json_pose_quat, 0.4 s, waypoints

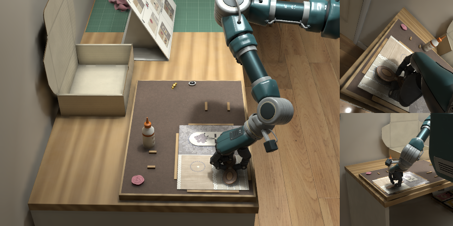R 407 67 813, 1 0 -100, 100 -1 1, 7, tips 18 31 106, 18 61 108, 6 44 64, -10 42 57, -22 42 52. Base. Camera 507 1067 1833, 4 -77 -63, -100 -3 -3
{"arm": {"position": [0.407, 0.067, 0.813], "rotation": [0.004, 0.710, 0.704, 0.004], "gripper": 0.007, "thumb": [0.018, 0.031, 0.106], "index": [0.018, 0.061, 0.108], "middle": [0.006, 0.044, 0.064], "ring": [-0.010, 0.042, 0.057], "little": [-0.022, 0.042, 0.052]}, "base": [0.000, 0.000, 0.000]}

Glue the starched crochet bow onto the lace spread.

{"arm": {"position": [0.407, 0.068, 0.808], "rotation": [0.004, 0.711, 0.703, 0.006], "gripper": 0.003, "thumb": [0.017, 0.032, 0.106], "index": [0.019, 0.056, 0.106], "middle": [0.006, 0.044, 0.065], "ring": [-0.011, 0.042, 0.058]}}
